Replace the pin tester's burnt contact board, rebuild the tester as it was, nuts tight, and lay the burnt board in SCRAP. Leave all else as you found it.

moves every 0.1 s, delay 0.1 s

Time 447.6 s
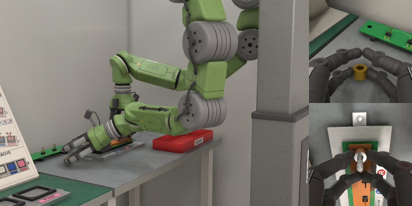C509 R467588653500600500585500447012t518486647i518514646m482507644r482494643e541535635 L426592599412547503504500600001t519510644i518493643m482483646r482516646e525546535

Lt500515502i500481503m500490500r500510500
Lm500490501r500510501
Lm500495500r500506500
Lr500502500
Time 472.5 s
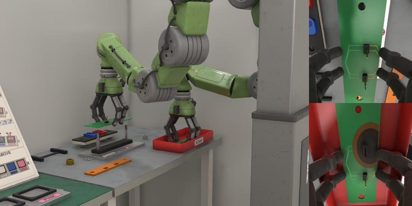C509 R520595660500600500584500446048t518468646i518532646m482532646r482468647e585540619 L457573640499600500585501447053t519534646i518466646m482466646r482534646e496536578

L503508500
hold
L500499499
hold
R501498499 Lt500480495i500530491m500530491r500470491
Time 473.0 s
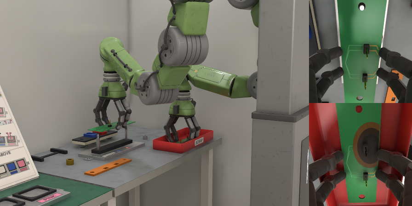C509 R520595660500600500584500446049t518468646i518532646m482532646r482468647e585540619 L459576640500600500585500447053t519534646i518466646m482466646r482534646e497537578

R500493499 L501502499500501500500t500483496i500525493m500525493r500475493
R500486499t500502500i500498500m500497500r500503500 L500505499t500486497i500522495m500522495r500478495
R500476499t500508500i500492500m500492500r500508500 L500508499t500487498i500519496m500519496r500481496
R499469500t500501500i500498500m500498500r500502500 L500509499t500489498i500517496m500517496r500482496
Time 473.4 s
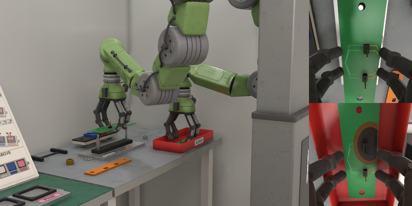C509 R520591660500600500584500446047t518469646i518531646m482531646r482469647e585539619 L459578640500600500584500446053t519535646i518465646m482465646r482535646e498538578

R488474507t500504500i500493499m500493499r500507499 L501512499t500489498i500516497m500516497r500484497
R474485514t500503500i500497500m500496500r500504500 L501514498t500490498i500515497m500515497
R463495521i500496500m500496500r500505500 L500517499r500485497
R458501524t500504501i500497501m500497501 L500517499t500491498i500514497m500514497
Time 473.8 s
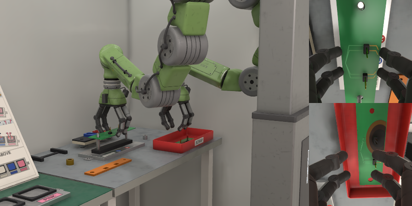C509 R513582664500600500584500446035t518474646i518525646m482524646r482476646e578537623 L459583640500600500584500446054t519535646i518465646m482465646r482535646e498539577

R456503525t500502499i500497499m500497499r500504499 L501518499i500514498m500514498r500486498
R457503525t500506499i500491498m500491498r500509498 L501518499t500491499m500513498
R459504524t500501500i500499500m500499500r500501500 L501514499i500513498
R463504522t500503499i500496499m500496499r500503499 L501508499t500493499i500510498m500510498r500490498
